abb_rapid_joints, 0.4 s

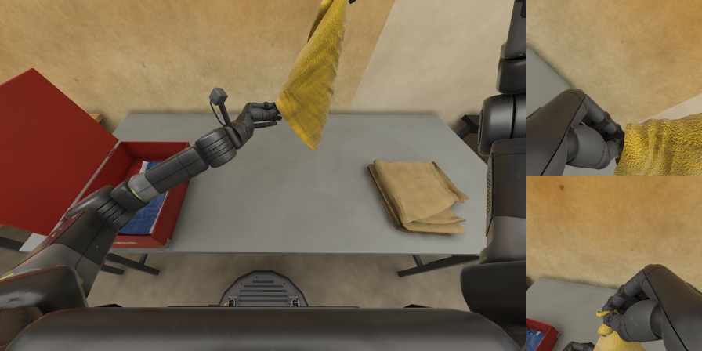R joints 97 33 -37 81 81 -90 62, 530 -128 562, 0 71 -71, 100 0 0, 0, tips 16 44 124, 22 55 127, 2 53 125, -13 47 122, -28 49 109. L joints 54 29 -59 115 6 -47 148, 529 -44 317, 34 -94 -4, -93 -34 16, 0, tips 15 -41 124, 21 -50 126, 4 -49 126, -13 -47 122, -28 -49 109. Torso joints 317. Base. Head 0 52. Camera 80 -1 600, 60 0 -80, 0 -100 0
T_ROB_R: MoveAbsJ [97.1,33.0,-37.4,81.4,81.5,-90.1,61.9], vmax, fine, tool0;
T_ROB_R: g_MoveTo 0.0;
T_ROB_R: Set_thumb [15.7,44.0,123.9];
T_ROB_R: Set_index [21.6,55.0,126.9];
T_ROB_R: Set_middle [2.4,52.7,125.4];
T_ROB_R: Set_ring [-12.7,47.2,121.6];
T_ROB_R: Set_little [-27.5,49.1,109.3];
T_ROB_L: MoveAbsJ [53.5,29.3,-58.8,115.3,6.2,-47.2,148.0], vmax, fine, tool0;
T_ROB_L: g_MoveTo 0.0;
T_ROB_L: Set_thumb [14.6,-40.9,124.2];
T_ROB_L: Set_index [21.3,-50.3,125.7];
T_ROB_L: Set_middle [4.4,-48.6,125.6];
T_ROB_L: Set_ring [-12.8,-46.6,121.8];
T_ROB_L: Set_little [-27.8,-49.2,109.1];
Set_torso [317.3];
Set_base [0.0,0.0,0.0];
Set_head [0.1,51.5];

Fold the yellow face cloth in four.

T_ROB_R: MoveAbsJ [97.1,32.9,-37.5,81.6,81.4,-90.1,62.2], vmax, fine, tool0;
T_ROB_R: Set_thumb [21.1,82.2,99.7];
T_ROB_R: Set_index [18.7,27.3,113.5];
T_ROB_R: Set_middle [4.8,41.8,119.8];
T_ROB_R: Set_ring [-12.6,47.5,121.3];
T_ROB_R: Set_little [-27.3,49.2,109.2];
T_ROB_L: MoveAbsJ [53.6,29.3,-58.8,115.3,6.4,-47.2,148.0], vmax, fine, tool0;
T_ROB_L: Set_thumb [20.5,-81.7,100.2];
T_ROB_L: Set_index [18.3,-26.9,112.9];
T_ROB_L: Set_middle [5.2,-36.7,118.1];
T_ROB_L: Set_ring [-12.8,-46.5,121.8];
Set_head [0.0,51.4];
